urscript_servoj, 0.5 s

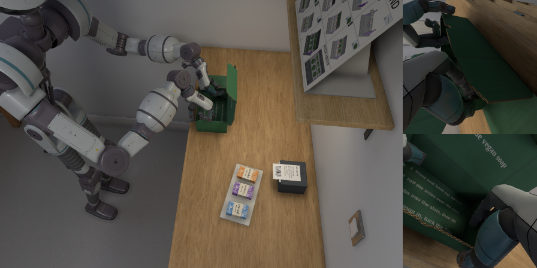R joints 58 7 -66 97 10 -101 53, 630 150 921, -3 -22 -97, 99 10 -6, 36, tips 22 19 153, 22 97 154, 8 54 93. L joints 12 36 2 108 63 -52 -93, 665 367 905, 75 17 -64, -21 98 1, 0, tips 15 -47 152, 33 -62 153, 5 -65 154. Torso joints 546. Base. Camera 916 -831 2220, -16 56 -81, 96 28 0
servoj([1.0135, 0.1167, -1.1449, 1.6859, 0.1790, -1.7668, 0.9327]) # right
rq_move(177) # right
set_thumb([0.022, 0.019, 0.153]) # right
set_index([0.022, 0.097, 0.154]) # right
set_middle([0.008, 0.054, 0.093]) # right
servoj([0.2120, 0.6220, 0.0360, 1.8815, 1.0914, -0.9079, -1.6174]) # left
rq_move(255) # left
set_thumb([0.015, -0.047, 0.152]) # left
set_index([0.033, -0.062, 0.153]) # left
set_middle([0.005, -0.065, 0.154]) # left
set_torso([0.546])
set_base([0.000, 0.000, 0.0000])

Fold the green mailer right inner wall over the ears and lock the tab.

servoj([0.9597, 0.1698, -1.0540, 1.7384, 0.2365, -1.6490, 0.9504]) # right
rq_move(176) # right
set_index([0.020, 0.097, 0.154]) # right
set_middle([0.009, 0.054, 0.093]) # right
servoj([0.2221, 0.6193, 0.0238, 1.8566, 1.0903, -0.9118, -1.6238]) # left
set_thumb([0.026, -0.080, 0.137]) # left
set_index([0.029, -0.045, 0.144]) # left
set_middle([0.007, -0.052, 0.147]) # left
set_torso([0.545])
set_base([0.000, 0.000, 0.0003])
